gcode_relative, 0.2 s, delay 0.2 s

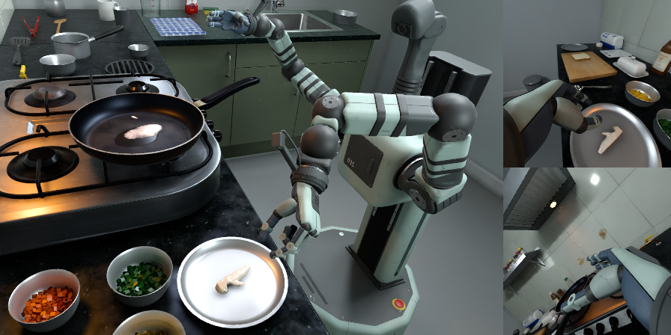R 458 -298 1125, 36 92 14, 92 -38 13, 81, tips 13 -10 103, 18 89 104, 3 90 105, -11 90 102. L 601 332 934, 76 4 -65, 9 -100 4, 14, tips 13 -21 104, 13 -58 104, 5 -37 62, -9 -34 55. Camera 823 690 1373, -36 -74 -57, -92 38 9

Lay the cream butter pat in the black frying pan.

T1 G91 G1 X-0.5 Y0.5 Z0.3
T2 G91 G1 X-0.4 Y0.8 Z0.1 A0.2 B-0.1 C0.3 S18.6
